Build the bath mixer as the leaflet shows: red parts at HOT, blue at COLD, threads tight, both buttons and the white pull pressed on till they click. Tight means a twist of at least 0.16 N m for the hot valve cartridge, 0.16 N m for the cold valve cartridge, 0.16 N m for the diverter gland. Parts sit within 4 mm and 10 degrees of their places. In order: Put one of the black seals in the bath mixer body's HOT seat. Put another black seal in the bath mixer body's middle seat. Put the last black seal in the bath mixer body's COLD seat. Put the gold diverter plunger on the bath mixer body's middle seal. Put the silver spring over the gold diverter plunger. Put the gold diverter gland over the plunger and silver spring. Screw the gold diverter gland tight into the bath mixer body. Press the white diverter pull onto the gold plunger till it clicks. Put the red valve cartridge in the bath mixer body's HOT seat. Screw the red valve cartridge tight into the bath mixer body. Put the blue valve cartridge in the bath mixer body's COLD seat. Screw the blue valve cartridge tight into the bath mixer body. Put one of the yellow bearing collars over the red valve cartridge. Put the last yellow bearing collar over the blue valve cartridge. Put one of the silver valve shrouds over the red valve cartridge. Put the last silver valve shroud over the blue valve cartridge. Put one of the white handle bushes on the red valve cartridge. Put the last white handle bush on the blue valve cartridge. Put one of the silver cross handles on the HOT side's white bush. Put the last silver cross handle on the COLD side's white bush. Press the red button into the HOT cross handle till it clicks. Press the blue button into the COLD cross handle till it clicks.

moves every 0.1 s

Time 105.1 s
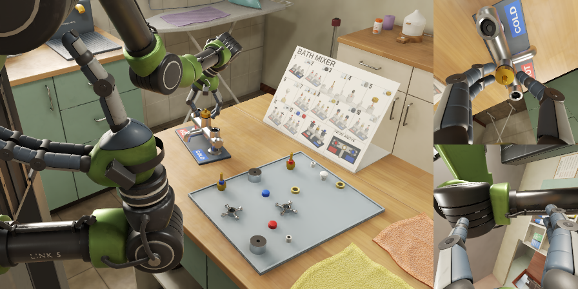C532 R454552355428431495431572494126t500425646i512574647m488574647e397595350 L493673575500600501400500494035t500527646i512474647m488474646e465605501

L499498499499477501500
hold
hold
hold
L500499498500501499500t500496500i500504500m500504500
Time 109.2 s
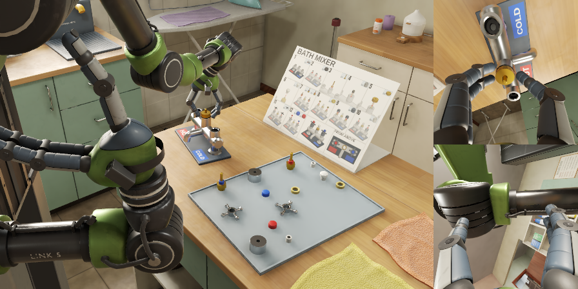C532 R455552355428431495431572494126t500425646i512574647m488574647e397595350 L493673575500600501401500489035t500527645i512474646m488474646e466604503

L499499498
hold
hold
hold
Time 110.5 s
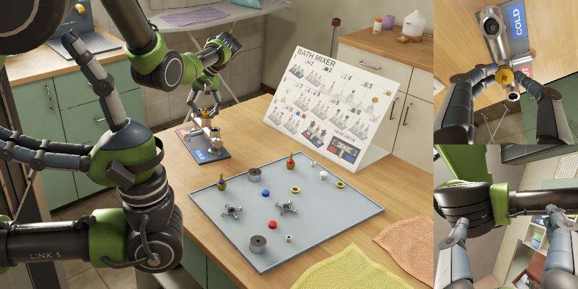C532 R454552355428431495431572494126t500425646i512574647m488574647e397595350 L493673575500600499400500500025t500521645i512480646m488478647e466605502

L499499500501559500500t500477490i500518493m500519493
L499498500501563500500t500484494i500513496m500513496
L499498500501565500500t500485494i500512496m500511496
L500498500501565500500
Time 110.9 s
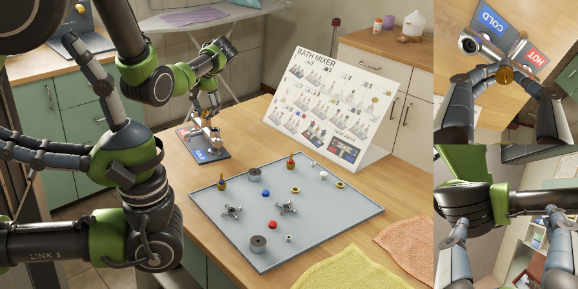C532 R454552355428431495431572494126t500425646i512574647m488574647e397595350 L493673575500600499424501565022t500520644i512481646m488480646e460610491

L500499499501565499500t500483493i500513495m500513495
L500498499501565499500t500481493i500515495m500515495
L500498499501565499500t500480491i500516494m500516494
L500498499501561499500
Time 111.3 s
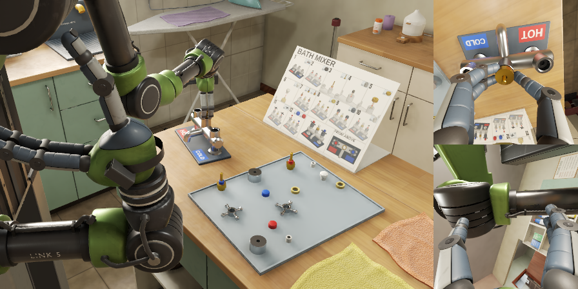C532 R454552355428431495431572494126t500425646i512574647m488574647e397595350 L493673575500600499491501600022t500520644i512481646m488480646e453613483

L500498500501543499500t500480492
L500498499501523499500
hold
L499498499t500486495i500511496m500511496
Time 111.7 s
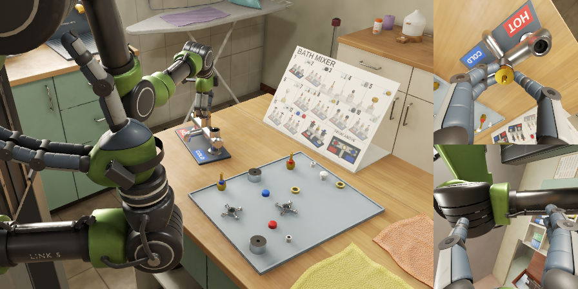C532 R454552355428431495431572494126t500425646i512574647m488574647e397595350 L493673575500600500529500596021t500519644i512481646m488480646e451614481

Lt500487496i500510497m500510497
hold
Lt500490497i500508498m500508498
L499498499500498500500t500497499i500503499m500503499
L499499499500497500500t500501500i500499500m500499500
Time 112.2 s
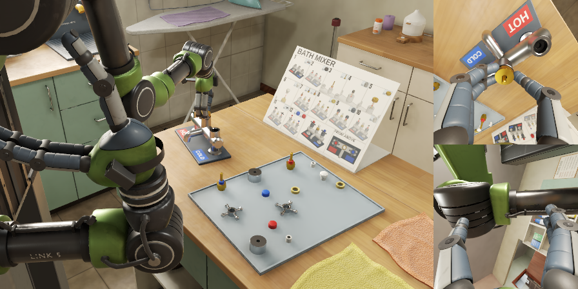C532 R454552355428431495431572494126t500425646i512574647m488574647e397595350 L493673575500600500529500596023t500520645i512481646m488479646e451614481

L500499499500494500500t500502500i500498500m500498500
L500499498500488500500t500503500i500497500m500497500
L500499498500471500500
L500500498500453500500
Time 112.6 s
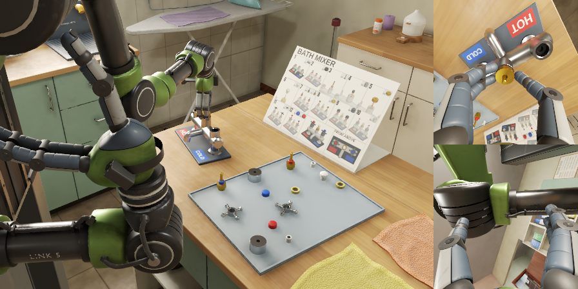C532 R454552355428431495431572494126t500425646i512574647m488574647e397595350 L493673575500600500514500599029t500524645i512478646m488476646e451614481

L500500499500441500500
L500499500500436500500
L499498500500434501500t500500499
L499498500500433501500
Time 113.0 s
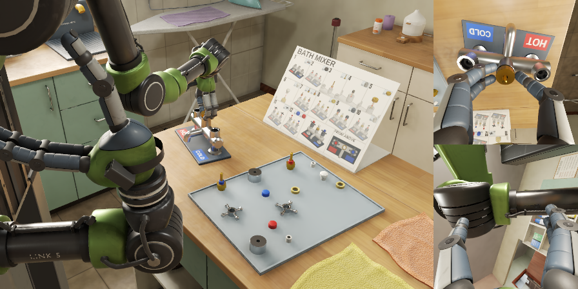C532 R454552355428431495431572494126t500425646i512574647m488574647e397595350 L493673575501600499446501584030t500524645i512477646m488476646e457612487

L499499500500434501500
L500499499500434501500t500501501i500498500m500499500
L500499499500434501500t500502501
L499498498499437501500t500502501i500498500m500499500
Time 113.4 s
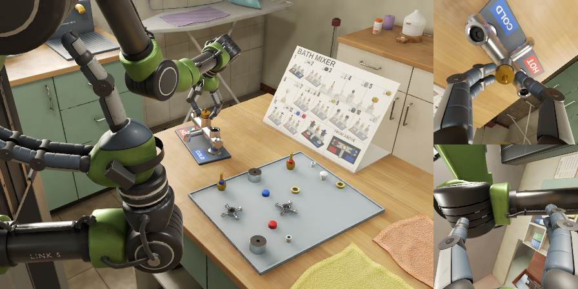C532 R454552355428431495431572494126t500425646i512574647m488574647e397595350 L493673575501600501402501521032t500525645i512476646m488475646e464607498

L499498498499456501500i500498500m500499500
L499498499499477500500
Lt500501500
hold
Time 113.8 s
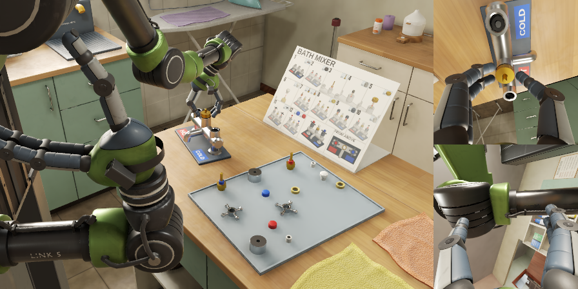C532 R454552355428431495431572494126t500425646i512574647m488574647e397595350 L493673575500600500402500482035t500526645i512474646m488474647e467603504

L499499498
Lt500497500i500504500m500504500
L499499499500501500500t500496500m500505500
L500499499500502500500t500496500i500504500m500505500
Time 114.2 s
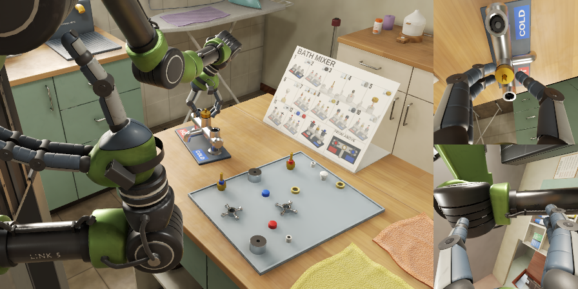C532 R454552355428431495431572494126t500425646i512574647m488574647e397595350 L493673575500600500402500483031t500525645i512477646m488477647e467603504

L500499499500504500500t500496500i500504500m500505500
L500499499500505500500t500496500i500504500m500505500
L499499499500507500500t500501500i500505500m500501500
L499499498500512500500t500496499i500503499m500504499
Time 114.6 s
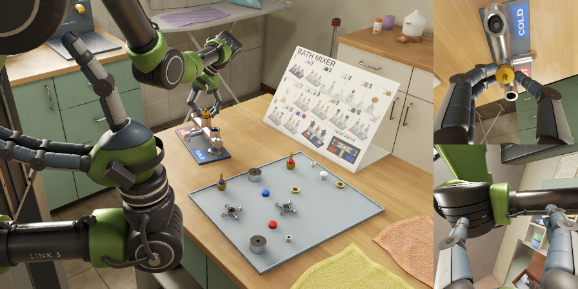C532 R454552355428431495431572494126t500425646i512574647m488574647e397595350 L493673575500600500401500488026t500522645i512479647m488480647e466604504

L500500499500529500500t500486495i500510496m500510496
L500500499500546500500t500478491i500516494m500516494
L500499499500559500500
L500498498501564499500m500515495
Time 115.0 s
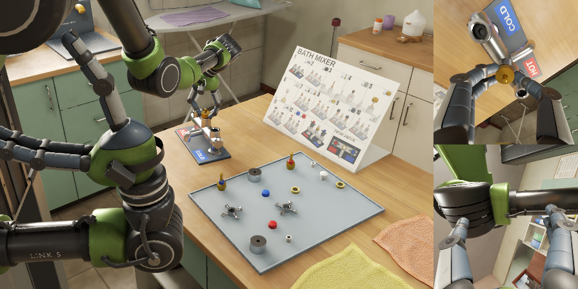C532 R454552355428431495431572494126t500425646i512574647m488574647e397595350 L493673575500600499405501531022t500520644i512481646m488482646e464607497

L500498498501565500500
L500499498501566500500t500481492
L500499498501566500500
L500499497501566499500
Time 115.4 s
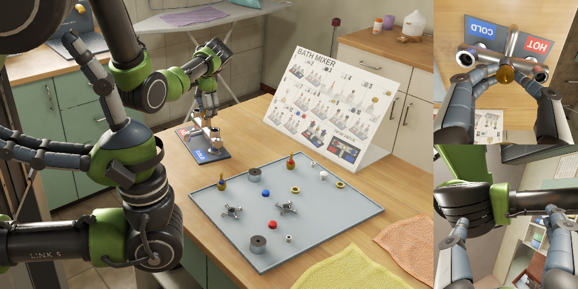C532 R454552355428431495431572494126t500425646i512574647m488574647e397595350 L493673575500600499454501589022t500520644i512481646m488482646e456612487

L500499497501565499500
L500498497501562499500
L500498498502544499500
hold
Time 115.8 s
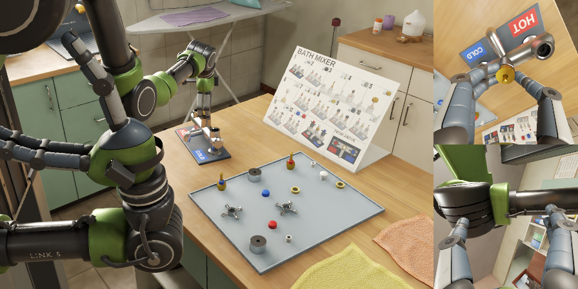C532 R454552355428431495431572494126t500425646i512574647m488574647e397595350 L493673575499600499522501597022t500521644i512481646m488482646e451614481

hold
hold
hold
L500498498500499500500t500486495i500510497m500510497
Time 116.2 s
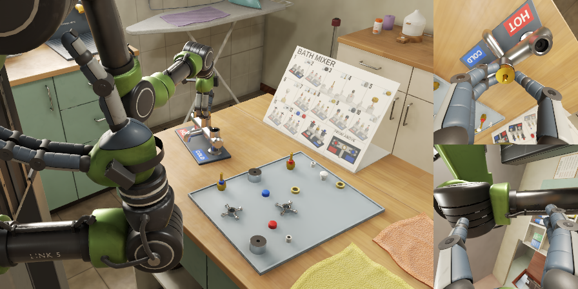C532 R454552355428431495431572494126t500425646i512574647m488574647e397595350 L493673575500600500529500596022t500521644i512481646m488482646e451614480

L499498498500497500500t500495499i500503499m500504499
L499498499500494500500t500501500i500499500m500499500
L499499499500488500500t500502500i500498500m500498500
L498499499499471500500t500503500i500497500m500497500
